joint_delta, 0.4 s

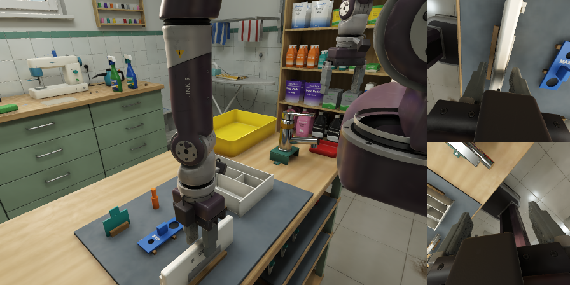R joints 35 6 17 134 1 23 4, 267 -333 307, 1 0 -100, -65 -76 -1, 94. L joints 11 32 58 90 14 1 65, 336 241 84, 0 0 -100, 100 -1 0, 40. Torso joints 873. Base. Camera 59 506 473, 61 -69 -40, -76 -65 -3

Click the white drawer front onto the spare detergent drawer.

L501503492506498500501460 B500500500
